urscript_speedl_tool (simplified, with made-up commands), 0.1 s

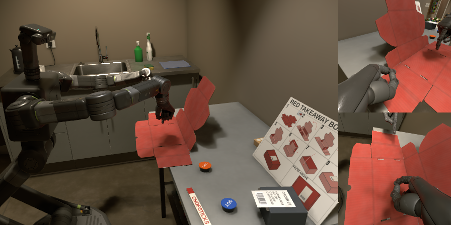R -67 579 1189, -25 94 -22, 44 31 84, 0, tips 32 78 94, 29 110 121, 5 40 64, -10 38 59, -22 37 54. L -100 615 1523, -20 78 -59, -95 0 32, 0, tips 33 -78 94, 28 -106 124, 5 -40 64, -10 -37 59, -22 -37 54. Base. Camera 1530, -1 40 92, 100 3 0

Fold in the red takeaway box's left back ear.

right: speedl(in_tool([-0.094, 0.089, 0.010, 0.22, -0.02, -0.08]), a=5)
right: rq_move(255)
right: set_thumb([0.000, 0.000, 0.000])
right: set_index([0.000, 0.000, 0.000])
right: set_middle([0.000, 0.000, 0.000])
right: set_ring([0.000, 0.000, 0.000])
right: set_little([0.000, 0.000, 0.000])
left: speedl(in_tool([-0.084, -0.163, 0.029, 0.12, -0.01, -0.13]), a=5)
left: rq_move(255)
left: set_thumb([0.000, 0.000, 0.000])
left: set_index([0.000, 0.000, 0.000])
left: set_middle([0.000, 0.000, 0.000])
left: set_ring([0.000, 0.000, 0.000])
left: set_little([0.000, 0.000, 0.000])
set_base([0.000, 0.000, 0.00])
